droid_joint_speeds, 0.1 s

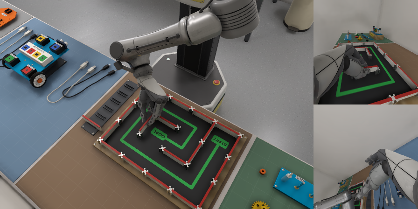R joints 33 50 15 106 -93 68 -109, 597 -247 342, 15 97 -19, 98 -17 -10, 104, tips 9 -10 133, 25 112 135, 7 113 135, -11 113 131. L joints 96 41 -104 93 -124 99 -1, 688 219 44, 62 14 -77, 6 -99 -13, 0, tips 18 -46 133, 17 -61 135, 7 -49 68, -12 -46 60. Torso joints 595. Base. Camera 996 495 739, -45 -34 -82, -58 82 -2

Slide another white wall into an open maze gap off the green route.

[0.00, 0.00, 0.00, 0.00, 0.00, 0.00, 0.00, 0.00, 0.000, 0.000, 0.000, 0.000, 0.000, 0.000, 0.000, 0.000, 0.000, 0.000, 0.000, 0.000, -0.03, -0.01, -0.02, 0.00, -0.03, -0.04, -0.02, 1.00, 0.000, 0.000, 0.000, 0.000, 0.000, 0.000, 0.000, 0.000, 0.000, 0.000, 0.000, 0.000, 0.001, 0.000, 0.000, 0.00]
